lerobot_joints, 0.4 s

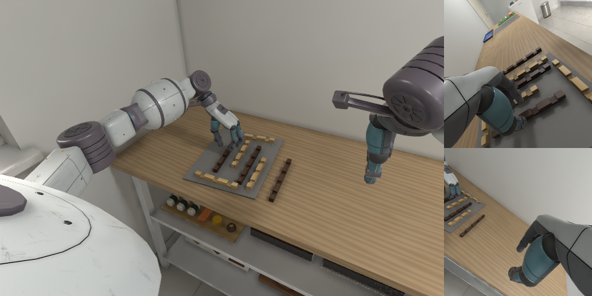R joints 121 62 -57 124 -104 99 -123, 631 -252 335, 0 0 -100, 100 0 0, 23, tips 21 28 153, 22 88 155, 9 54 92. L joints 113 29 -78 46 115 -81 -76, 928 213 63, 0 1 -100, -1 100 1, 28, tips 21 -34 153, 34 -82 155, 9 -82 155. Torso joints 388. Base. Camera 129 -189 710, 71 37 -60, 43 -90 -6
{"right_j1.pos": 120.8, "right_j2.pos": 61.9, "right_j3.pos": -57.2, "right_j4.pos": 124.5, "right_j5.pos": -104.2, "right_j6.pos": 98.6, "right_j7.pos": -123.4, "right_grip.pos": 19, "right_thumb_x.pos": 21.5, "right_thumb_y.pos": 28.1, "right_thumb_z.pos": 153.1, "right_index_x.pos": 22.1, "right_index_y.pos": 88.4, "right_index_z.pos": 154.9, "right_middle_x.pos": 8.7, "right_middle_y.pos": 54.3, "right_middle_z.pos": 92.4, "left_j1.pos": 113.3, "left_j2.pos": 29.4, "left_j3.pos": -77.9, "left_j4.pos": 46.3, "left_j5.pos": 114.6, "left_j6.pos": -81.1, "left_j7.pos": -75.6, "left_grip.pos": 23, "left_thumb_x.pos": 21.5, "left_thumb_y.pos": -33.9, "left_thumb_z.pos": 153.2, "left_index_x.pos": 33.6, "left_index_y.pos": -81.9, "left_index_z.pos": 154.7, "left_middle_x.pos": 8.6, "left_middle_y.pos": -82.0, "left_middle_z.pos": 154.8, "t1.pos": 387.8, "forward.pos": 0.0, "left.pos": 0.0, "turn_left.pos": 0.0}

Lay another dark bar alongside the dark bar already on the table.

{"right_j1.pos": 120.8, "right_j2.pos": 61.9, "right_j3.pos": -57.2, "right_j4.pos": 124.5, "right_j5.pos": -104.2, "right_j6.pos": 98.6, "right_j7.pos": -123.4, "right_grip.pos": 19, "right_thumb_x.pos": 21.6, "right_thumb_y.pos": 27.8, "right_thumb_z.pos": 153.1, "right_index_x.pos": 22.4, "right_index_y.pos": 88.0, "right_index_z.pos": 154.1, "right_middle_x.pos": 8.6, "right_middle_y.pos": 55.1, "right_middle_z.pos": 93.2, "left_j1.pos": 111.4, "left_j2.pos": 29.5, "left_j3.pos": -77.3, "left_j4.pos": 46.3, "left_j5.pos": 113.8, "left_j6.pos": -79.7, "left_j7.pos": -76.1, "left_grip.pos": 23, "left_thumb_x.pos": 20.7, "left_thumb_y.pos": -34.2, "left_thumb_z.pos": 153.2, "left_index_x.pos": 33.6, "left_index_y.pos": -81.4, "left_index_z.pos": 154.7, "left_middle_x.pos": 8.6, "left_middle_y.pos": -82.0, "left_middle_z.pos": 154.8, "t1.pos": 387.8, "forward.pos": 0.0, "left.pos": 0.0, "turn_left.pos": 0.0}
